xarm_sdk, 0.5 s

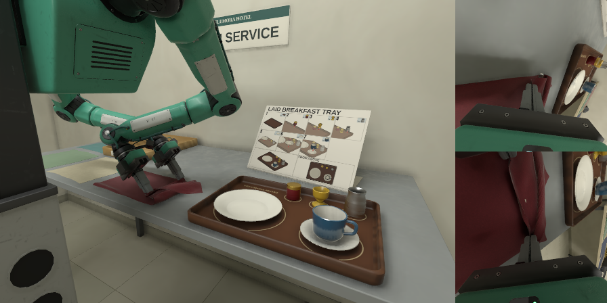R 210 -11 30, -1 -64 -76, -1 -76 64, 2. L 362 -7 28, 0 -64 -76, 0 -76 64, 1. Base. Camera -258 -571 335, 84 49 -25, 50 -86 0
right.set_servo_cartesian([210.4, -10.6, 30.0, 139.9, -0.2, -0.9])
right.set_gripper_position(12)
left.set_servo_cartesian([362.4, -7.1, 27.5, 139.8, 0.0, -0.2])
left.set_gripper_position(8)
base.move(0.0, 0.0, 0.0)

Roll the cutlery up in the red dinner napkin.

right.set_servo_cartesian([210.4, -10.8, 30.0, 139.8, -0.2, -0.9])
right.set_gripper_position(0)
left.set_servo_cartesian([361.7, -7.3, 26.8, 139.8, 0.0, -0.2])
left.set_gripper_position(124)
base.move(0.0, 0.1, 0.0)
